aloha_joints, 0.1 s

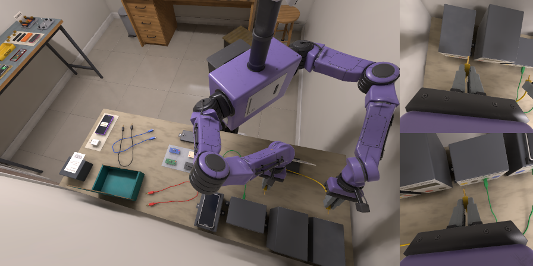R joints 123 34 48 132 53 91 117, 399 -182 996, 27 -33 -91, -78 -63 0, 12. L joints 102 15 73 80 82 64 -4, 588 -55 1056, 26 -33 -91, -78 -63 0, 12. Torso joints 831. Base. Camera 409 -440 1851, -42 17 -89, 56 82 -10
[1.789, 0.255, 1.279, 1.393, 1.425, 1.117, -0.074, 0.13, 2.140, 0.600, 0.835, 2.305, 0.921, 1.582, 2.038, 0.13, 0.831, 0.000, 0.000, 0.000]

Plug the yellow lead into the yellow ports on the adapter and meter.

[1.795, 0.291, 1.270, 1.398, 1.423, 1.122, -0.073, 0.00, 2.117, 0.556, 0.861, 2.248, 0.936, 1.568, 2.003, 0.00, 0.831, -0.005, 0.000, -0.027]
